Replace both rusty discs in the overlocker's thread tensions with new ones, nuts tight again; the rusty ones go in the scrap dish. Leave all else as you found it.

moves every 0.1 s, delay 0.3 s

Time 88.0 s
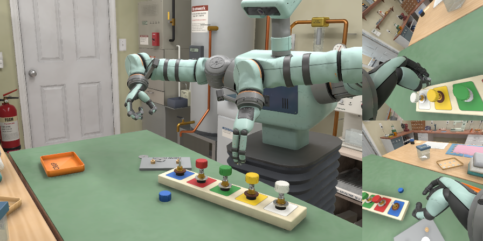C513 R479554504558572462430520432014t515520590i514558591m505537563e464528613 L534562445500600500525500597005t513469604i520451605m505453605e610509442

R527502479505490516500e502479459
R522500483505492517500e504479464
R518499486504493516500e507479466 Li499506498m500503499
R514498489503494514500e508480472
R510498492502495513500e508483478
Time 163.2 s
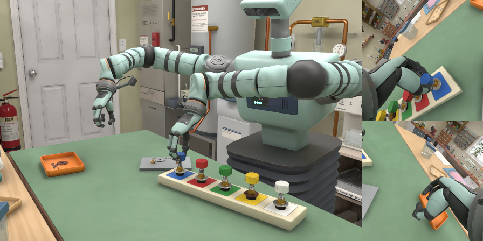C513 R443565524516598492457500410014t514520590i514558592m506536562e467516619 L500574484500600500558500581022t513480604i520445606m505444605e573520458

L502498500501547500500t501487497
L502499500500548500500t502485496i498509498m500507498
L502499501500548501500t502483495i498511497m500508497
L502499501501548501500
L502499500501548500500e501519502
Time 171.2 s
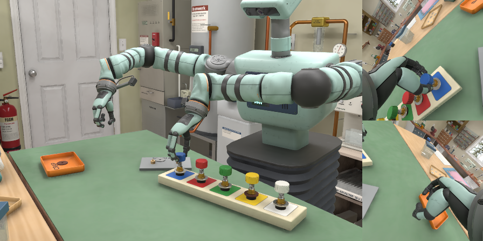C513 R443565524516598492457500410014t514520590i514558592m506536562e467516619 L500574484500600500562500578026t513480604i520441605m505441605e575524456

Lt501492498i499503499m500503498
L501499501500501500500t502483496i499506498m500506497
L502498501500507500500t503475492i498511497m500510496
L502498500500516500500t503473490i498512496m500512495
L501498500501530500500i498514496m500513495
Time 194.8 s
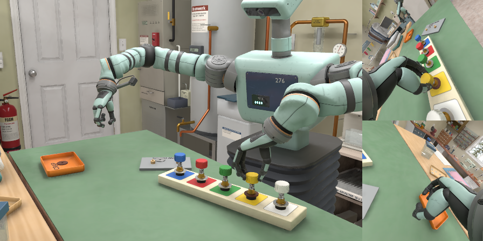C513 R443565524516598492457500410014t514520590i514558592m506536562e467516619 L542574448501600500594499466021t512478604i521444605m505444605e634515440

L501498501499451501500
L501498501499449501500
L500498501500449500500
L500498501499450499500
L500498501499449499500e446482512
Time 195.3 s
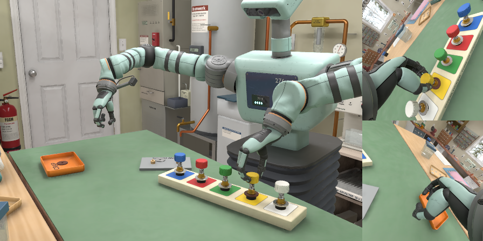C513 R443565524516598492457500410014t514520590i514558592m506536562e467516619 L542574448501600501585499553021t512478604i521444605m505444605e631507441

L500498501499453499500t505482494
L501498501499460499500
L501499501500465499500e462478522
L501500502500463499500e449454547
L501499501500457499500e439448568
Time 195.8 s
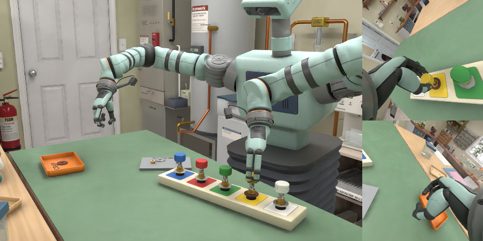C513 R443565524516598492457500410014t514520590i514558592m506536562e467515619 L542574448500600501507499600021t512478604i521444605m505445605e607499445

L500497500499458500500t502491498i499507499m500504499e448468563
L499497499499468500500t499499500i500501500m500501500e465490541
L500497499499481500500t499501500i500500499m500499500
L501498499t500502500i500499500m500499500e492501508
L501498500500503500500t501502500i500498500m500498500e498499504
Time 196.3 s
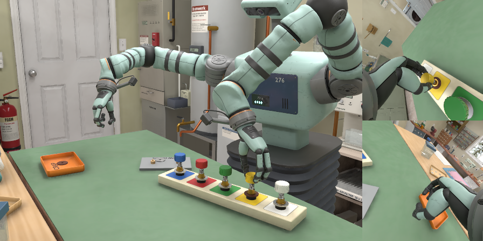C513 R443565524516598492457500410014t514520590i514558592m506536562e467516619 L542574448500600500438500579021t514478604i521443606m505444605e582480470

L501498500500512500500t501502500i500497500m500497500
L501498500500523500500t501504500i500496500m500496500
L502498500500537500500t500503500m500496500
L503499500501546500500m500498500e529494479
L502500501501550500500i499499500e543508458
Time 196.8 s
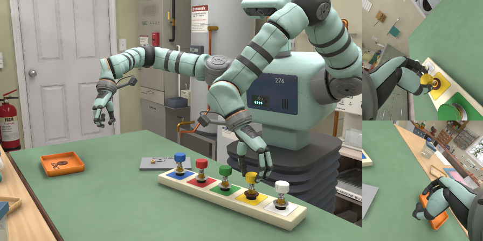C513 R443565524516598492457500410014t514520590i514558592m506536562e467516619 L542574448500600500432500573027t512481604i521441606m505441605e578478476

L501500501501550501500e555524445
L501499499500550501500e561534447
L501498498500550501500
L502498499500549501500
L502499500500549501500
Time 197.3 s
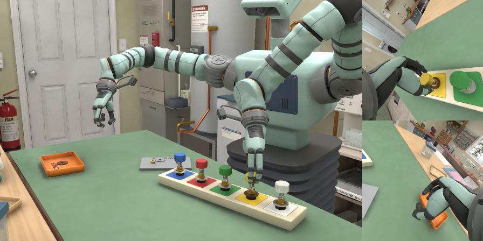C513 R443565524516598492457499410014t514520590i514558592m506536562e467515619 L542574448501600501500499600033t512484604i521438606m505438605e598480459

L502499500500550500500
L502499499501547500500
L501499499501541501500
L500499499501536501500e508510496
L500499499500536500500e511531488
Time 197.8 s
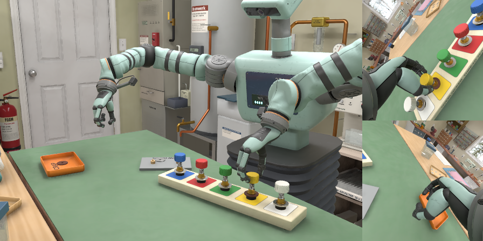C513 R443565524516598492457499410014t514520590i514558592m506536562e467516619 L542574448501600500586499551033t512484604i520438606m505438605e625492447

L501499499500540500500
L502499500501544501500
L501499501501548501500
L501498502500549501500
L500498502501550501500e470531494
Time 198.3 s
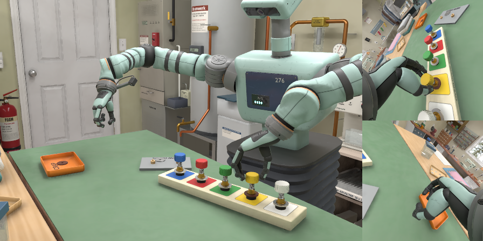C513 R443565524516598492457500410014t514520590i514558592m506536562e467516619 L542574448502600499598498479033t512484604i520438606m505438605e632502443

L500499502501546500500t500496500i500505500m500504500e466531496
L501499501500534500500t500495500i500506500m500505500
L501499500499522500500i500506500m500505500e479516500
L501498501499510500500t500496500i500506500m500505500
Lt500501500i500501499m500505500
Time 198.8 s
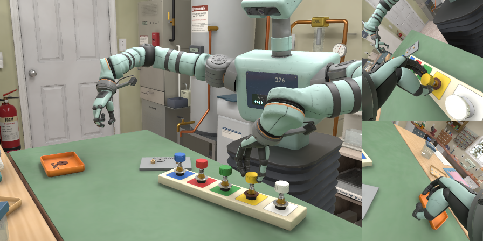C513 R443565524516598492457500410014t514520590i514558592m506536562e467515619 L542574448500600501544501410032t512483604i520439606m505439605e620519439

Lt500498500i500503499m500501500
Lt501490498i499506498m500503498
L502499500500498500500t501485496i499508498m500504497
L502499500500492500500m500505498
L502498500500482500500t502486496i499508498m500506498
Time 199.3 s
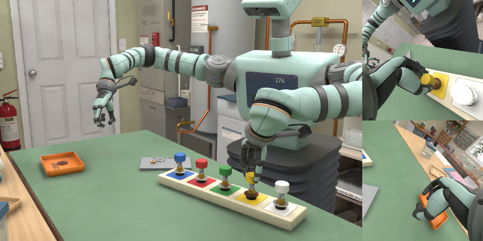C513 R443565524516598492457500410014t514520590i514558592m506536562e467515619 L542574448500600500525500403025t512481605i520443605m505444606e616523439

L502498501500466500500
L501499501500454500500t502485497i498509498m500508498
L502498500500450500500t503483495i498510497m499508497e532484503
L502498500500450500500t503481495m499508497
L501499500500451500500
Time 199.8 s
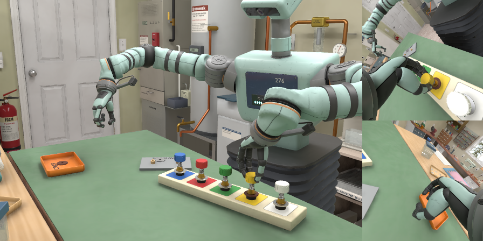C513 R443565524516598492457500410014t514520590i514558592m506536562e467516619 L542574448500600500552500415022t512479604i521444605m505444605e623522438

L501499501500452501500
L502499501499453501500
L502499501500454500500
L501499501500452500500
L501498501499450500500
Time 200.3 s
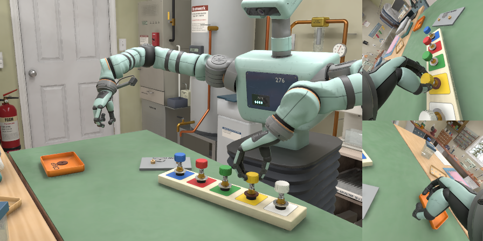C513 R443565524516598492457500410014t514520590i514558592m506536562e467516619 L542574448501600500600499491021t512479604i520444605m505445605e635511441

L500498501499449500500e463491501
L500499501499449500500
L500498501499449500500e449482509
L500498501499450499500
L500498500499456499500
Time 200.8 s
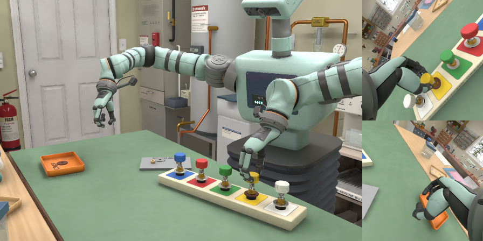C513 R443565524516598492457500410014t514520590i514558592m506536562e467516619 L542574448500600501567499574021t512478604i520444605m505445605e625506441

L501498500499463499500
L501500502499465498500e458468530
L501500502500461498500e443447558
L501498500499455499500t503485496i499509498m500507498e440454570
L500497499498461500500t500494498i499504499m500503499e454478555
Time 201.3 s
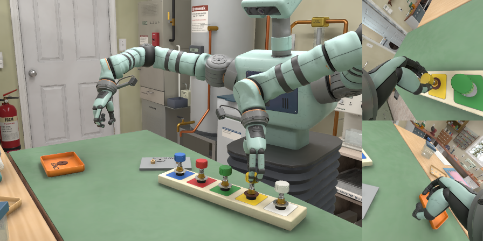C513 R443565524516598492457500410014t514520590i514558592m506536562e467515619 L542574448500600501488499599021t512479604i520444605m505445605e602497448

L500497499499474501500t499500500i499500500m500499500e472494533
L501498499500487501500t500501500i500499500m500499500
L501498499500498500500t500502500i500499500m500499500
L501498500500507499500t501502500i500498500m500498500
L501498501500515500500t501503500i500496500m500496500
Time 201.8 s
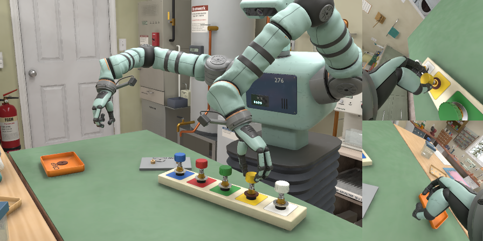C513 R443565524516598492457500410014t514520590i514558592m506536562e467516619 L542574448500600500428500570023t511479604i520443605m505443605e579479474

L502499500500529500500t501503500m500496500
L502499500500542500500t500502500
L502499501501548500500t500501500e533497474
L502500501501550500500t501500500i500499500e548514453
L502499500500550501500m501500500e558530444
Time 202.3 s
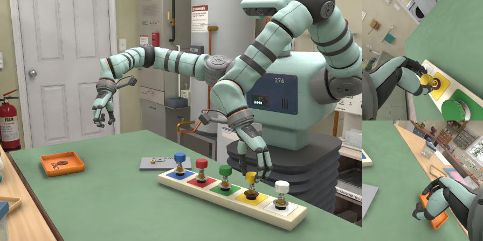C513 R443565524516598492457500410014t514520590i514558592m506536562e467516619 L542574448500600500445500584031t512483604i520439606m505440605e581477474

L501499498500549501500e561535451
L501498498500549501500
L502499499500550501500
L502498500500550501500
L502499500501549500500e531509495
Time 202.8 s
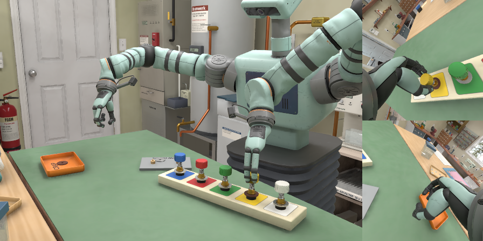C513 R443565524516598492457500410014t514520590i514558592m506536562e467515619 L542574448501600500535499594033t512484604i520438606m505438605e607485452

L502500500501545500500
L501499499501539501500e508504499
L500499498501535501500e510520492
L499499498500537500500e511540485
L501499499500541500500
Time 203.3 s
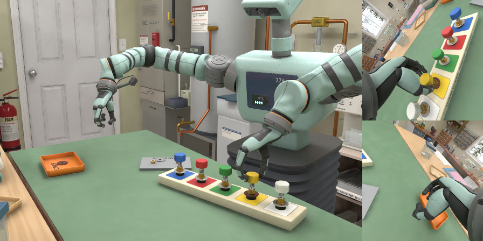C513 R443565524516598492457500410014t514520590i514558592m506536562e467516619 L542574448501600500596499529033t512484604i520438606m506438605e627492447

L502499500501545501500
L501498502501549501500
L500498503501551501500
L500498502501550501500i500501500e466529495
L501499501500542500500t500495500i500506500m500505500e467528497
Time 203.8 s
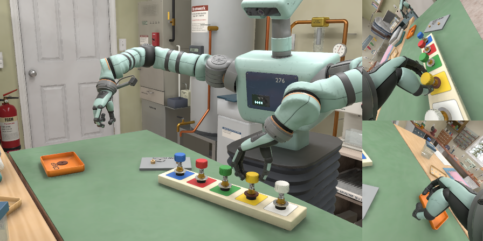C513 R443565524516598492457500410014t514520590i514558592m506536562e467516619 L542574447501600500590499456033t513484604i520438606m506438605e631508441

L501500501500529500500
L501499501499516500500i500506500m500505500e485511501
L502498501499506500500t500496500i500501500m500505500
Lt500499500i499503500m500501500
Lt501492498i499506498m500504498
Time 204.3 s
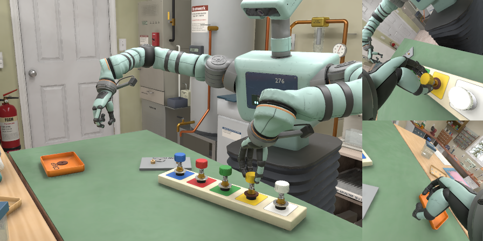C513 R443565524516598492457500410014t514520590i514558592m506536562e467516619 L542574448500600501530501405026t513480604i520441606m506442605e617521439

Lt501485496i499509497m500507497
L501499500500496499500t502481494i499510497m499509496
L501498500500489500500
L502498500499475500500i498510498m499509497
L502498501499460500500i498511497m500509497
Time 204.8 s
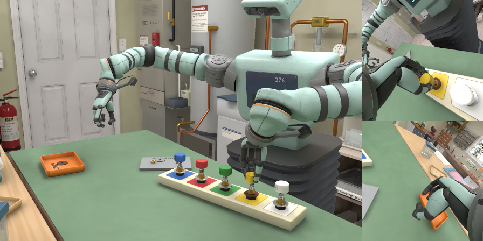C513 R443565524516598492457500410014t514520590i514558592m506536562e467515619 L542574448500600500525500403022t513479604i520444605m506444605e616523439

L502498500500452500500
L502498500500450500500
L501498500499450501500
L501498500499451501500e513473506
L502498501500453500500
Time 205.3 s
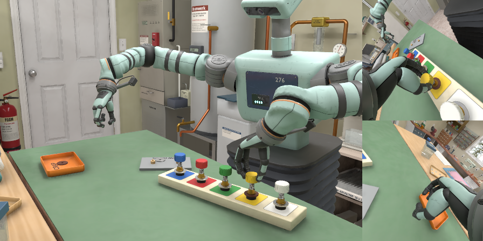C513 R443565524516598492457500410014t514520590i514558592m506536562e467515619 L542574448501600500573499431021t513478604i520444605m505444605e628520439

L502499501500454500500
L501499501500453500500
L501498501500451501500
L501498501499450500500
L501498501499449500500
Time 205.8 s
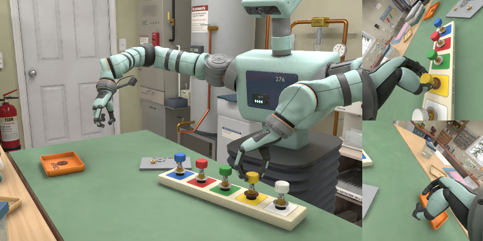C513 R443565524516598492457500410014t514520590i514558592m506536562e467515619 L542574448501600500600499507021t513478604i520444605m505444605e635508441

Re500501498 L501498501499449500500e452485506
L501498501499450499500
L501498501499452498500
L501498501499459499500
L501498501499464499500e463480519
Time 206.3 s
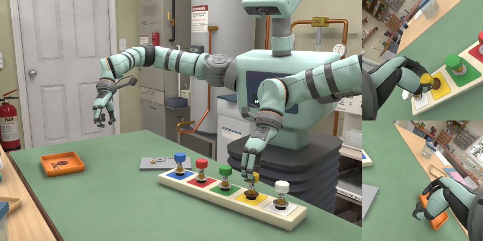C513 R443565524516598492457500410014t514520590i514558592m506536562e467515619 L542574448499600501545499589021t512478604i520444605m505444605e618504442

L501500503500464498500e450458542
L502499502500458498500e439446566
L501497500499457499500t501489497i499507498m500506498e445464566
L500497500499466500500t499497500i499502500m500501500e462487545
L500497499500479501500t499501500i499500500m500499500e478498525
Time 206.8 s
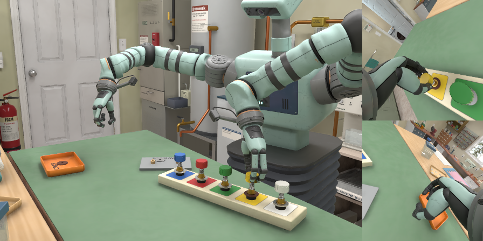C513 R443565524516598492457500410014t514520590i514558592m506536562e467515619 L542574448500600500469500595021t512477604i521444605m505444605e594489455

Lt500502500i500499500
L502498500500502500500t501502500i500499500m500499500
L501498501500511499500t501502500i500498500m500498500
L501498501500520499500t501503500i500496500m500496500
L502498500500534500500
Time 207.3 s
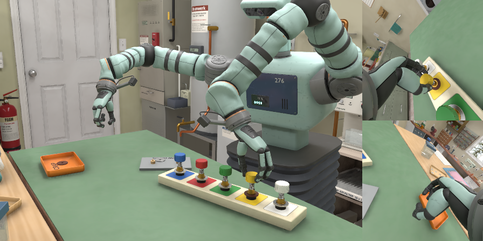C513 R443565524516598492457500410014t514520590i514558592m506536562e467515619 L542574448500600500426500567025t511480604i520443606m505442605e578479476

L502499500501545500500i500497500
L502500501501549500500e539504464
L502500501501550500500e554522445
L501499500501550501500e561534444
L501498498500549502500
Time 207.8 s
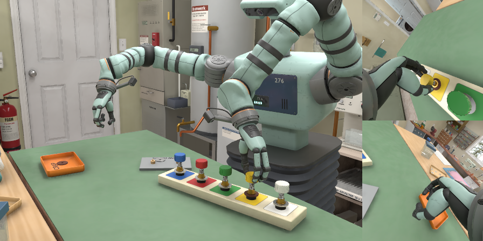C513 R443565524516598492457500410014t514520590i514558592m506536562e467515619 L542574448501600500468500595032t512483604i521439606m505438605e585475472

L502498498500549502500
L502498500500550501500
L502499500500550500500
L502500500501548500500
L501499499501543500500
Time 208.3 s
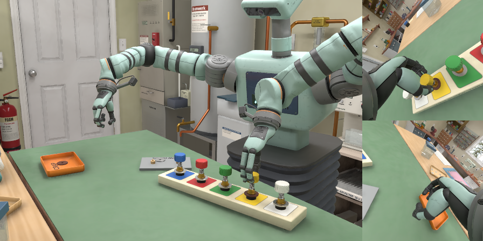C513 R443565524516598492457500410014t514520590i514558592m506536562e467515619 L542574448501600500558499581033t512484604i520438606m505438605e615488449

L500499498500537501500e509510496
L500498499500536501500e513528489
L501499499500540500500e512542485
L502499499501544500500
L502499500501548501500
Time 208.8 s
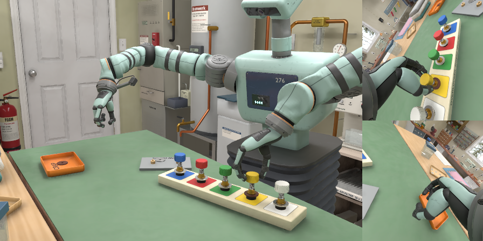C513 R443565524516598492457500410014t514520590i514558592m506536562e467515619 L542574448501600500599499516033t512484604i520438606m505438605e629494446

L500498502501550501500
L500498503501550500500
L500498502501547500500t501497501i500505500m500504500e464529496
L501499501500536500500t501495501i500506500m500505500
L501500501499523500500t501495500i500506500m500505500e480518500
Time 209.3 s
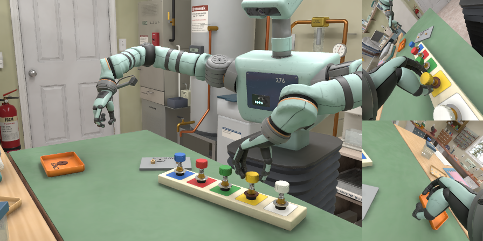C513 R443565524516598492457500410014t514520590i514558592m506536562e467515619 L542574447501600500574499432033t512484604i520438606m505438605e627513440

L501498501499511500500t500494500i500507500m500505500
Lt500499500i499501500m500505500
Lt500499499i499503499m500501499
Lt501491498i499506498m500503498
L502499500500498500500t501484495i499509497m500505497
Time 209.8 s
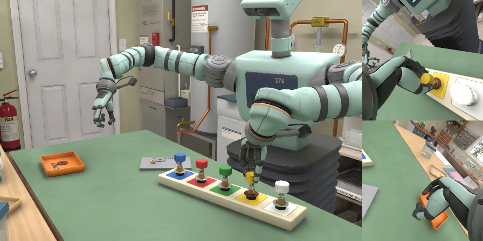C513 R443565524516598492457500410014t514520590i514558592m506536562e467515619 L542574448500600500525500403024t513480605i521443606m505443605e616523439

L502499500500492500500t501485496m500506498
L502498500500483500500
L502498501500468500500i499509498m500506498
L501498501500455500500
L502498500500450500500t503484496i498510498m500507498
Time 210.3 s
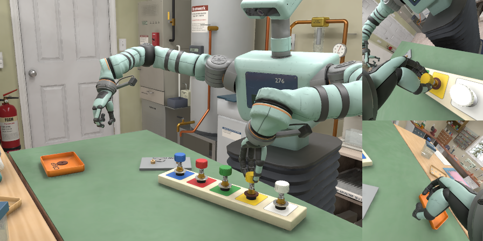C513 R443565524516598492457500410014t514520590i514558592m506536562e467515619 L542574448500600500530500405021t512478604i520444605m505444605e617523439

L502498500499450501500t504482495i498511497m500508497e527478505
L501498500499451501500t504481495
L501498501500451501500t503482494i498512496
L502499501500452500500
L502499502500454500500
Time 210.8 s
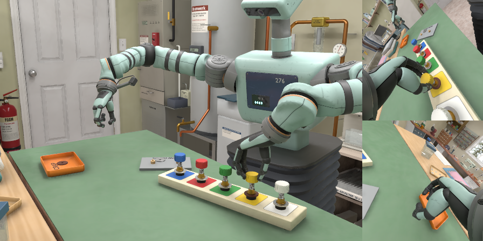C513 R443565524516598492457500410014t514520590i514558592m506536562e467515619 L542574448501600499589499455021t512478604i521444606m505445605e633516440

L501498501500453501500
L501498501500450501500
L501498501499449500500
L500498501499449500500t505481495
L500498501499449500500e450483508
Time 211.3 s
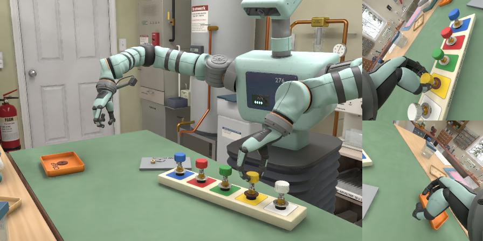C513 R443565524516598492457500410014t514520590i514558592m506536562e467515619 L542574448501600501591499542020t512478604i521445606m506445605e633508441

L500498501499450499500
L500498501499455499500
L500498501499462499500
L500499502500465499500e458470529
L501500502500461498500e445447556
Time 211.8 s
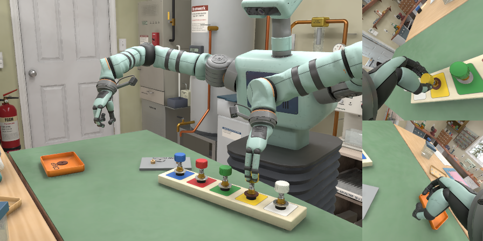C513 R443565524516598492457500410014t514520590i514558592m506536562e467514619 L542574448500600501518499598021t512478605i521445605m505445605e610500444

L501499501499456499500t504483495i498510497e440452570
L500497499498461500500t501493498i499505499m500503499e453476556
L500497499499472501500t499500500i500501500m500499500e470494534
L500498499500485501500t499501500i500499500m500499500
L501498499500496500500t500502500i500499500m500499500
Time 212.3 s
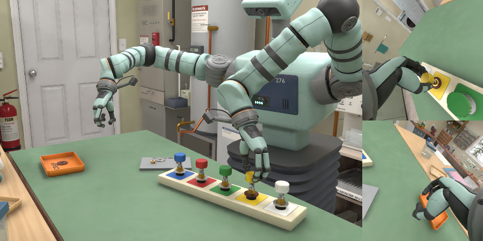C513 R443565524516598492457500410014t514520590i514558592m506536562e467515619 L542574448501600501446500584020t513477605i521444606m506445605e585481466

L501498500500506500500t501502500i500498500m500499500
L501498500500515500500t501504500i500496500m500496500
L502498500500527500500t501504500i499495500m500494500
L502499500500540500500t501503500
L502499500500548500500i499499500m500498500e530496478
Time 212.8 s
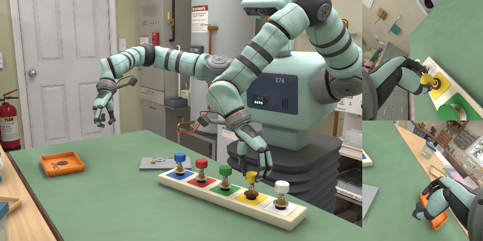C513 R443565524516598492457500410014t514520590i514558592m506536562e467515619 L542574448500600500429500570025t511480605i521442606m505442605e578479475

L502500501500550500500e545512457
L501499500500550501500m500501500e556526447
L501498498500550501500
L502498499500549501500
L502499500501549501500
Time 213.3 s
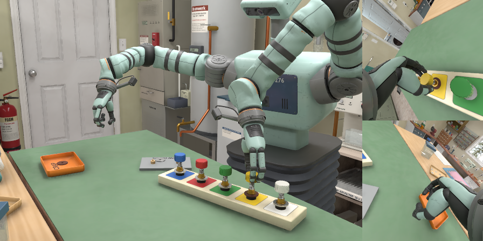C513 R443565524516598492457499410014t514520590i514558592m506536562e467515619 L542574448501600500486500599034t512484605i520438606m506437605e593477464

L501499500501549500500
L502499500500548500500
L502500499501545500500e524511494
L501499498501539501500
L500499499501535501500e510517493
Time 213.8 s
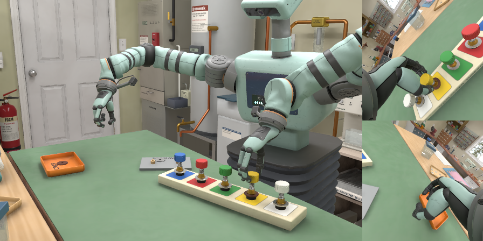C513 R443565524516598492457500410014t514520590i514558592m506536562e467515619 L542574448501600500578499562033t513484605i520438606m505438605e621489448

L500499499500536500500e513536486
L501499499500541500500
L502499500501545501500
L501499501501548501500
L500498502501550501500
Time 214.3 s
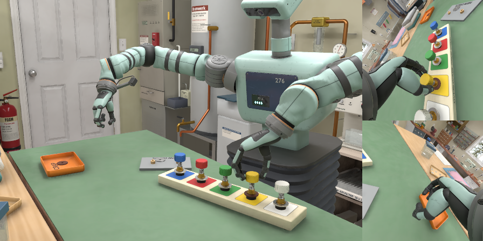C513 R443565524516598492457500410014t514520590i514558592m506536562e467515619 L542574448501600500600499499033t513484605i520438606m505438605e631499444

L500498502501550501500e469532494
L501499501500544500500t500495500i500507500m500505500e469529497
L501500501500532500500e472522499
L501499501500519500500t500495500i500507499m500505500
L502499501499508499500t500495500i500502499m500505500
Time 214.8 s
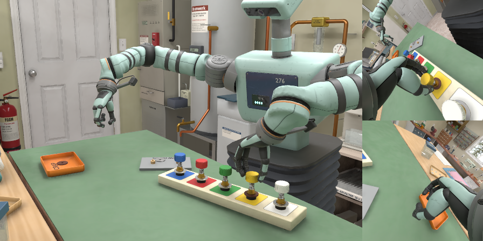C513 R443565524516598492457500410014t514520590i514558592m506536562e467515619 L542573448500600500555500417033t513484605i520438606m505438605e623516439

Lt500500499m500505500
Lt500497499i500504499m500501499
Lt501489497i499507498m500504498
L501499500500497500500t501485496i499508498m500505497
L501498500500490501500
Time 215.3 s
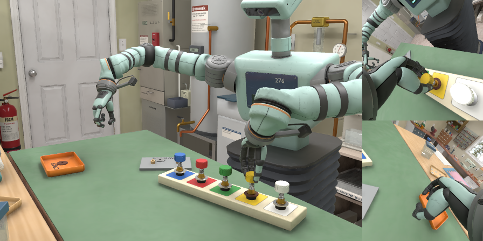C513 R443565524516598492457500410014t514520590i514558592m506536562e467515619 L542574448500600500525500403024t513480605i520443605m506444606e616522439

L502498500500478500500
L502498500500463500500i499508498m499506498
L501498500499453500500t502486497m499507498
L501498500499450500500t502484496i498509498
L501498500500450501500t502482495i498510497m500508497
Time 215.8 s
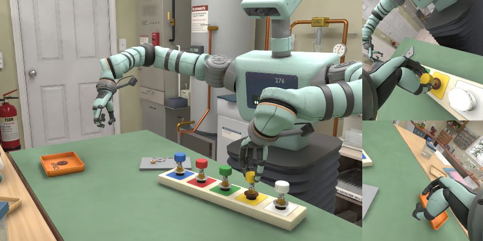C513 R443565524516598492457500410014t514520590i514558592m506536562e467515619 L542574448501600500541500409022t512478604i520444605m506444605e620521439

L501499500500451501500m500509497
L501499500500452501500
L501499501500453500500
L501499501500454500500
L501498500500452501500
